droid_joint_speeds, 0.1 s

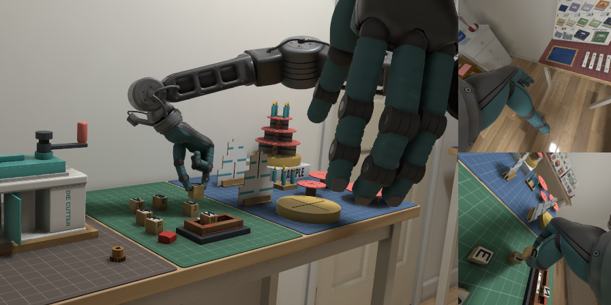R joints 97 34 -117 57 -64 115 -20, 539 -336 72, -19 29 -94, -83 -55 0, 13, tips 15 25 124, 15 63 125, 7 44 63, -10 42 56. L joints 4 117 12 115 95 -93 121, 443 455 310, 23 -22 -95, -2 -97 22, 96, tips 15 12 123, 21 -106 124, 4 -106 125, -13 -107 122. Torso joints 333. Base. Camera 529 813 362, -5 -98 -18, -100 3 7

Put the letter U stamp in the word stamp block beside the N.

[-0.03, 0.36, 0.18, 0.39, 0.64, -0.34, 1.38, 1.00, 0.000, 0.000, 0.000, 0.000, 0.000, 0.000, 0.000, 0.000, 0.000, 0.000, 0.000, 0.000, 0.00, 0.00, 0.00, 0.00, 0.00, 0.00, 0.00, 0.00, 0.000, 0.000, 0.000, 0.000, 0.000, 0.000, 0.000, 0.000, 0.000, 0.000, 0.000, 0.000, 0.000, 0.000, 0.000, 0.00]
